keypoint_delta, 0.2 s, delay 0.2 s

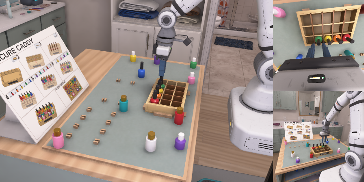R 127 484 1014, 0 100 0, -26 0 -97, 25. Base. Camera 601, 2 50 87, 100 -4 0

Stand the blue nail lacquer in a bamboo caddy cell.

R473452553503500509498500490 B500500500
